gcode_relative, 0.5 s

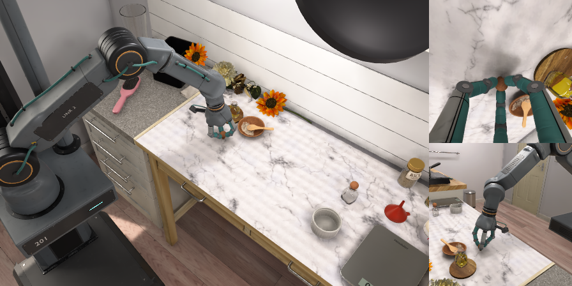R 195 621 29, 2 19 -98, 0 98 19, 16, tips 0 -14 145, 15 8 146, -14 9 146. Camera 872 -20 1002, -50 45 -74, 67 74 0

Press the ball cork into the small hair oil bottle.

G91 G1 X-1.6 Y3.8 Z24.1 A0.0 B0.0 C0.0 S28.5
